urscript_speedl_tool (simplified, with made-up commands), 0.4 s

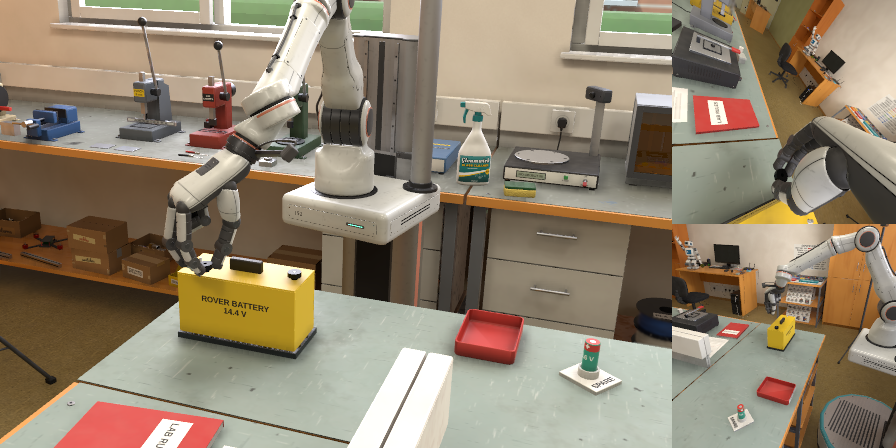R -214 503 1224, 1 100 1, -89 1 -46, 14, tips 20 50 176, 34 85 177, 8 86 178, -14 61 80, -31 59 72. Base. Camera 686, 1 33 94, 100 -2 0

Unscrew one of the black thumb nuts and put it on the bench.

speedl(in_tool([0.125, 0.030, 0.189, 0.00, 0.00, 0.13]), a=5)
rq_move(255)
set_thumb([0.000, 0.000, 0.000])
set_index([0.000, 0.000, 0.000])
set_middle([0.000, 0.000, 0.000])
set_ring([0.000, 0.000, 0.000])
set_little([0.000, 0.000, 0.000])
set_base([0.000, 0.000, 0.000])
